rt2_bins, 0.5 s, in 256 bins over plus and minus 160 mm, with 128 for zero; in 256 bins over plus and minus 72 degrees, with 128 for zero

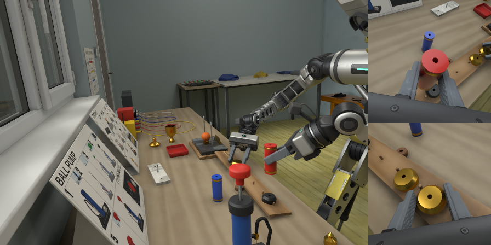R 447 -256 38, 69 47 -55, 61 -79 8, 44. L 526 33 169, 45 -69 -58, -84 -54 0, 29. Base. Camera 994 579 463, -37 -90 -25, -91 40 -8

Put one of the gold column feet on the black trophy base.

0 127 128 160 128 128 128 175 128 128 128 128 128 128 211 128 128 128
